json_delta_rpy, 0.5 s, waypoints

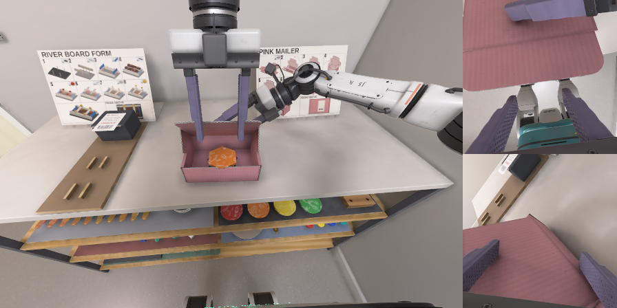R 562 -12 114, 1 80 -60, 54 -51 -67, 126. L 401 7 223, -24 1 -97, -1 -100 0, 70. Base. Camera 151 -5 420, 70 -3 -72, -4 -100 0

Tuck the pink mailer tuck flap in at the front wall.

{"right": {"position": {"x": -1.4, "y": 0.9, "z": 0.5}, "rotation": {"roll": -0.1, "pitch": -0.1, "yaw": 0.1}}, "left": {"position": {"x": 12.9, "y": 1.1, "z": 3.8}, "rotation": {"roll": -0.3, "pitch": 0.7, "yaw": 0.6}}, "base": {"forward": 0.1, "left": 0.1, "turn_left": 0.0}}
